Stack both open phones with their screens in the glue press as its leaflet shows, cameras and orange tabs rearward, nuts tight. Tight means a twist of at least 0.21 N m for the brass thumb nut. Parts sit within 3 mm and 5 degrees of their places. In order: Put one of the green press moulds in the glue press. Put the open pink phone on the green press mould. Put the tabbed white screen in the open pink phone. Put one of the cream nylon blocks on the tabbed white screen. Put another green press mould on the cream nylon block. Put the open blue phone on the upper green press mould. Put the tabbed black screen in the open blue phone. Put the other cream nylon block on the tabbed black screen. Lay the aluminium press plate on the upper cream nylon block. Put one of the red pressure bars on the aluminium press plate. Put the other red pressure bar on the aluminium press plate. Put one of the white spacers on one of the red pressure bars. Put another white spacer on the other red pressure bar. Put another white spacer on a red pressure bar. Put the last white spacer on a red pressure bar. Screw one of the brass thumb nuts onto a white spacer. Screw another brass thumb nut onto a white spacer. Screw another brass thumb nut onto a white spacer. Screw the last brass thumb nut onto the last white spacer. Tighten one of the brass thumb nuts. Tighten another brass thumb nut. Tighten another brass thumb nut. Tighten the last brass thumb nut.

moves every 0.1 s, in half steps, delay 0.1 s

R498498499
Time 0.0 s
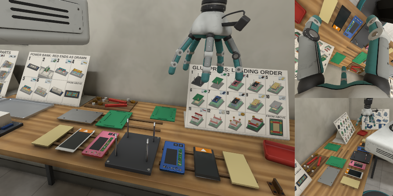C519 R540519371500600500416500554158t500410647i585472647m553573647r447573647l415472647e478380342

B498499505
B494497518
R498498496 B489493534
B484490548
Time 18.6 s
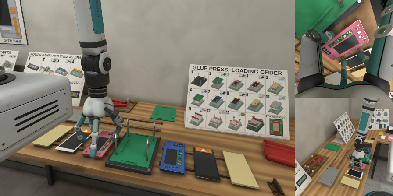C519 R462581381500600500402500521088t500448647i613463629m530542646r469542646l389464631e453420357

R501508497
R501502497
hold
Rt500502500m499499500r501499500l499499498
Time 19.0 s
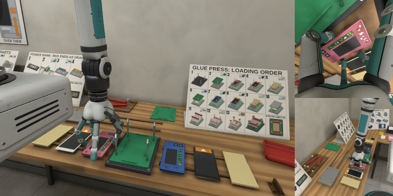C519 R462584381500600500402500521088t500448647i613463629m530542646r469542646l389464631e454422360

Rt500506500m497496500r503496500
Rt500509500m495493501r505493501
Rt500510500m494491500r506491500
Rt500501500m493491500r507491500
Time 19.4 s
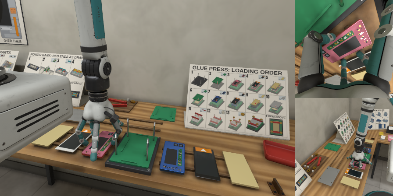C519 R462584381500600500402500521076t500454647i613463629m527537647r473538647l391464633e454422360

Rt500502499m499499499r501499499
Rt500506498i499501501m499497499r501497499l497499497
R501500497500502500500t500509498i497501503m498496499r502497499l499500499
R501500497t500508498i495502504r503496499l501501501
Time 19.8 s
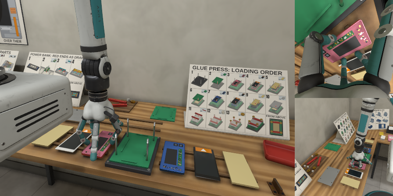C519 R462584381500600500402500521068t500458646i612464630m524534646r476534646l392464633e454422360

Rt500505499i494502505m497495499r503495499l502501502
R502502499t500506499i494502505l502501502
R502506499t500507498i494502505m496494498r504494498l502501501
R501508497t500508498i494502505m496493498r504493498l503501502
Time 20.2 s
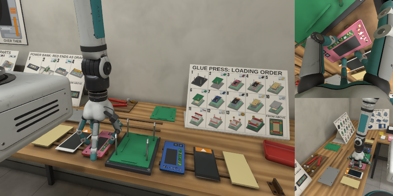C519 R462584381500600500402500522065t500461646i606466635m524534646r477534646l395466636e454422360

Rt500509498i494502504m495493498r504492498l503501502
R501504497i495501503m496492498l506502504
R501498497
R501492497501500502500i495502503l506502504
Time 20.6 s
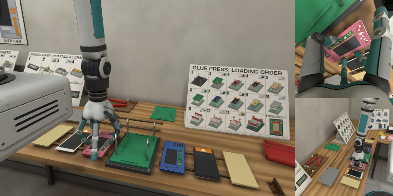C519 R462584381501600500402501521065t500461646i599468640m523534646r477534646l400468640e454422360

R501482497
R501474497i495502503l504501502
R501482497
R502492499
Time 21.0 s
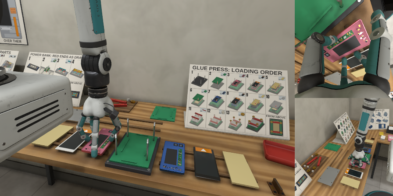C519 R462580381500600500402500522064t500460646i594470643m522533646r478533646l406469643e453419357

Rt500510497i498501501l502501501
hold
R501494497l503501501
R501476497
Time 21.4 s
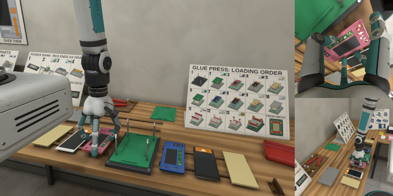C519 R462580381500600500402500522064t500460646i592470644m522533646r478533646l408470644e453419356

R502454499i498500501l502501501
R507428496
R517412493
R534410490
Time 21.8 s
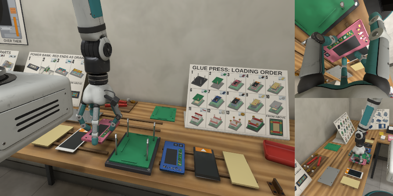C519 R463567381500600501402500522064t500460646i591470645m522533646r478533646l410471645e450412347

R552418487
R575444483
R592472480
R597494480
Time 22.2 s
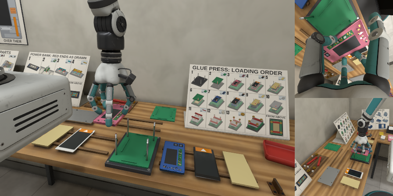C519 R476553378500600501402499521064t500460646i590470645m522533646r478533646l410471645e448405329

R589512479499498498500
R557544486
R524572493
R506580499
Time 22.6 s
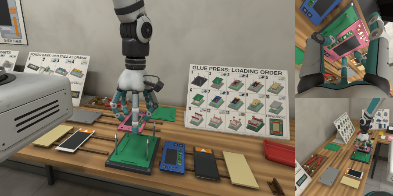C519 R492559375499600500402499521064t500460646i590470645m522533646r478533646l410471645e457408332

R502574499
R501558497
R500540496
R499520498
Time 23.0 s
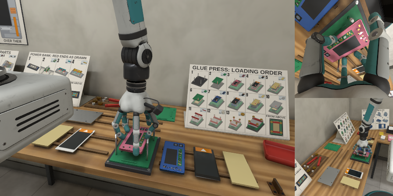C519 R492574375500600500402500521064t500460646i590470645m522533646r478533646l410471645e467416344

hold
R499498498
hold
R499500498
R499508498
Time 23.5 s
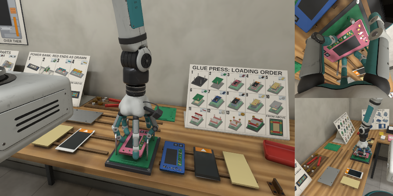C519 R492576375500600500402500521064t500460646i590470645m522533646r478533646l410471645e469418346

R499516498
R501516497
R501512497
R499510498
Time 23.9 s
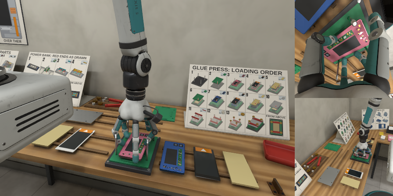C519 R492579375500600500402500521064t500460646i590470645m522533646r478533646l410471645e470420348

R499508498
hold
hold
hold
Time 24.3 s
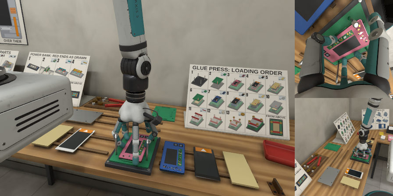C519 R492581375500600500402500521064t500460646i590470645m522533646r478533646l410471645e471421349

R499500498t500508497i502500499m498494498r502494498l498499499
Rt500502499i511497494m501498499r499498499l489496494
Rt500496500i516495489m504503500r496503500l483494489
Rt500494501i514495490m505504501r495504501l485495490
Rt500493501i511496492m505505501r495505501l488496491
